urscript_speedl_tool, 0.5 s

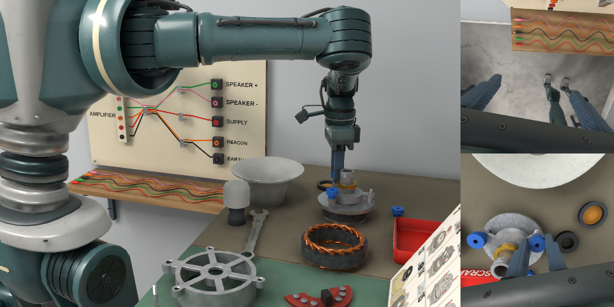R 241 396 1052, 1 100 0, 4 0 100, 25. L -448 230 1414, 0 100 0, 86 0 -51, 110. Base. Camera 481, 0 31 95, 100 2 0

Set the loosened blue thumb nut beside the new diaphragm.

speedl(in_tool([0.000, 0.001, -0.004, 0.00, 0.00, -1.79]), a=5) # right
rq_move(211) # right
speedl(in_tool([0.000, 0.000, 0.000, 0.00, 0.00, 0.00]), a=5) # left
rq_move(0) # left
set_base([0.000, 0.000, 0.000])
